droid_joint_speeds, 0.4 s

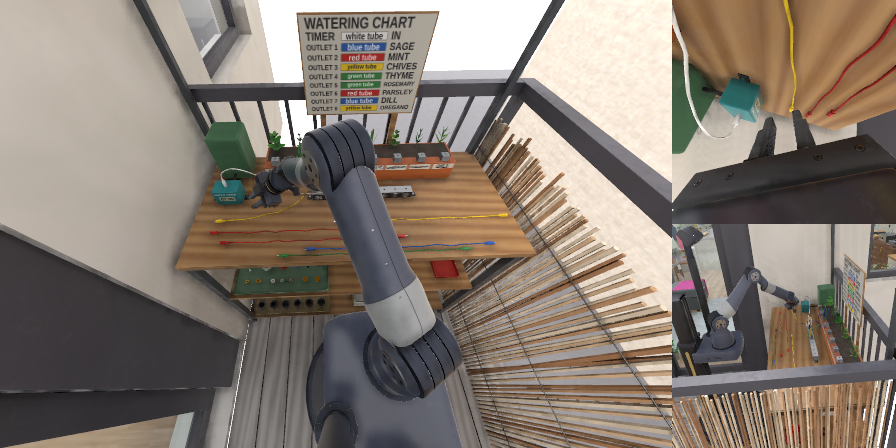R joints -29 55 70 61 40 46, 556 418 98, 11 71 -69, -85 -30 -44, 26. Torso joints 530. Base. Camera 14 150 697, 58 -3 -81, -4 -100 0

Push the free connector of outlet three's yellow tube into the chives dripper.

[-0.27, 0.50, -0.78, -0.32, 0.25, 1.61, 0.76, 0.000, 0.000, 0.000, 0.000]
